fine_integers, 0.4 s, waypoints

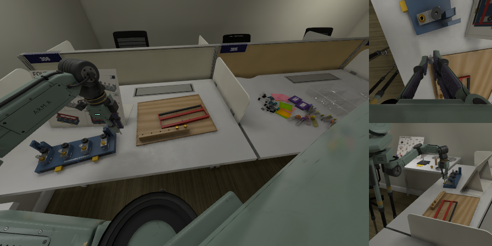R 668 26 135, 0 -1 -100, 88 -48 1, 12. Base. Head -32 48. Camera 223 -42 543, 57 -36 -74, -53 -85 0
66807,2592,13507,26914,16003,-40,1197,0,0,0,-5599,8378

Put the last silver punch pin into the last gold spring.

68871,10683,13217,26851,16115,-11,0,15,8,0,-5597,8379
